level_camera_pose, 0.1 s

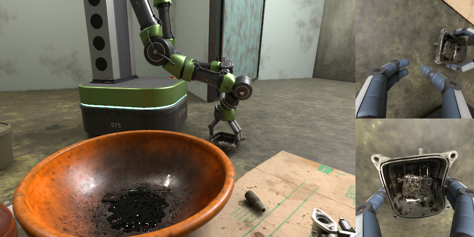R 192 352 849, 3 100 -2, 79 -3 -61, 102, tips 0 -60 145, 12 58 147, -12 60 147. L 242 273 1025, 11 92 -38, -55 -26 -79, 24, tips 0 21 146, 12 -20 146, -12 -20 146. Camera 388, 0 29 96, 100 1 0
R548588462503600498579497439102t500500500i500500500m500500500 L560568506511592462445474421024t500500500i500500500m500500500

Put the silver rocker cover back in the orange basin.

R548588462503600498579497439088t500507502i500496502m500495502
